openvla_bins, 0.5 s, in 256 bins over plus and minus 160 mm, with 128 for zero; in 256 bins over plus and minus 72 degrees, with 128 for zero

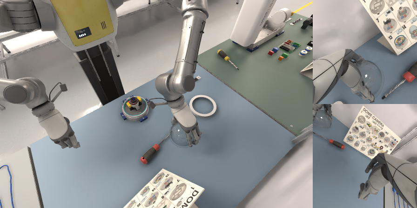R -315 136 613, 4 58 81, 59 64 -49, 23, tips 15 23 122, 17 78 124, 7 47 80, -11 43 71. L 107 123 667, 4 58 81, -64 -61 47, 103, tips 9 9 133, 25 -110 136, 7 -111 136, -11 -106 132. Base. Camera 705, -4 -59 -81

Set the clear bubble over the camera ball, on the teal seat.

126 125 128 128 128 128 57 128 128 128 128 128 128 128 128 128 128 128 128 126 124 128 128 128 128 215 128 128 128 128 128 128 128 128 128 128 128 128 64 128 128
